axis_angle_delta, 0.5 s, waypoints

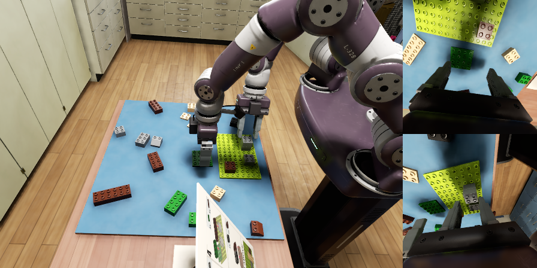R 307 -36 959, 1 35 -94, -100 1 -1, 41. L 450 47 961, 0 0 -100, -4 100 0, 84. Base. Camera 495 541 1495, -5 -72 -69, -100 0 7

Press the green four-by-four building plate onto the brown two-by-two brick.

right position: 11.0 -5.0 4.0; rotation: -0.01 -0.24 -0.97 17.8; gripper: 5.2
left position: 0.1 0.0 0.0
base: 0.0 0.0 0.0
